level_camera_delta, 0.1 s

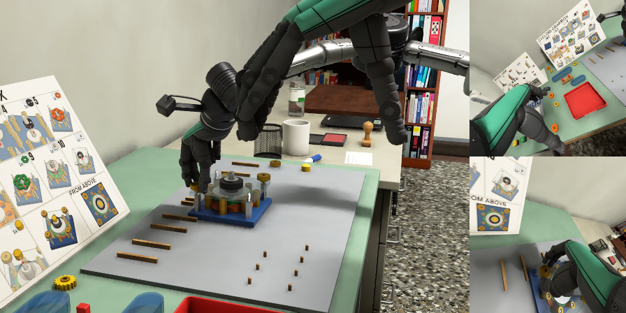R -66 331 947, 0 100 0, -44 0 90, 28, tips 13 25 124, 24 69 125, 6 69 125, -9 41 58, -22 41 53. L 74 101 434, 0 100 0, 98 0 -22, 96, tips 15 12 123, 21 -106 124, 4 -106 125, -13 -107 122, -28 -104 102. Base. Camera 408, 0 28 96, 100 -1 0

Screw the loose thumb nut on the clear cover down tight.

R501500499499444500501t501499500i500500500m500500500r500500502l500500502 L500500500 B500500500
